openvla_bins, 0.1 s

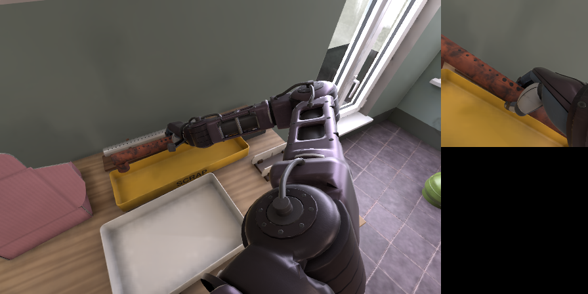R -165 -14 682, -37 55 75, -48 -80 35, 10, tips 13 23 104, 19 48 105, 4 43 103, -10 43 102, -23 53 92. Base. Head -54 48. Camera 643, 0 -67 -74

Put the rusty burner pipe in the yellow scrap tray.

128 135 136 128 128 128 0 128 127 128 128 128 128 128 128 128 128 128 128 129 127 128 128 128 128 128 128
